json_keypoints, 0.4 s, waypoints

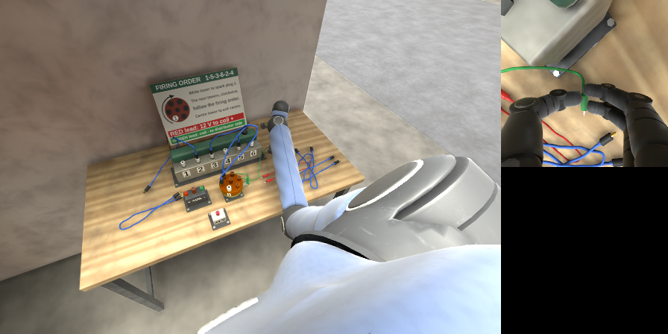R 707 -680 32, 4 3 -100, 50 -87 0, 3, tips 0 -15 158, 15 7 160, -15 14 160. Base. Head -38 50. Camera 117 -56 899, 50 -40 -77, -62 -78 0
{"arm": {"points": [701.8, -683.0, 151.8, 701.2, -669.7, 32.0, 712.7, -689.7, 32.0], "thumb": [0.0, -14.9, 158.3], "index": [15.2, 6.9, 160.1], "middle": [-15.2, 14.5, 159.6]}, "base": [0.0, 0.0, 0.000], "head": [-0.669, 0.869]}

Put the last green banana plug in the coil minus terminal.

{"arm": {"points": [669.5, -663.6, 160.7, 675.9, -659.2, 40.5, 684.0, -677.4, 41.9], "thumb": [0.0, 0.1, 149.3], "index": [15.2, -6.1, 152.6], "middle": [-15.2, 2.5, 153.6]}}
